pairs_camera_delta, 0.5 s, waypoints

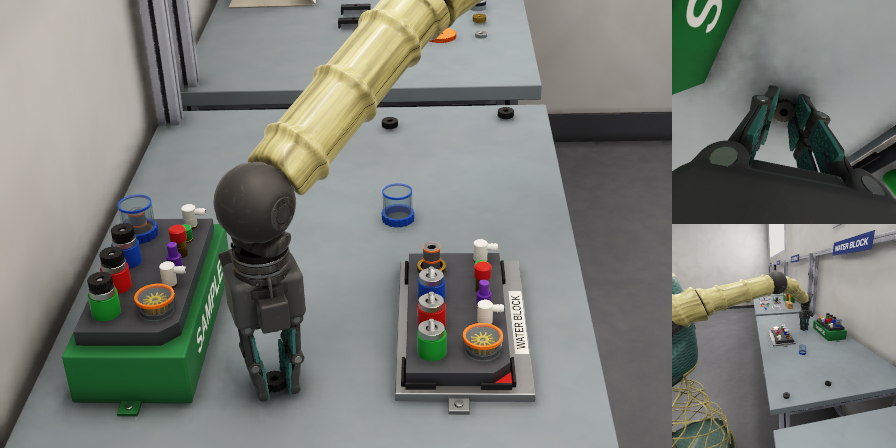R -73 174 1267, 6 85 52, 95 -20 22, 24. Camera 1684, -5 -85 -52

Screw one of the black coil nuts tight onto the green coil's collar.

position x=+81 y=-66 z=-34 rotation rx=-1.6 ry=-26.7 rz=-16.1 grip=-6
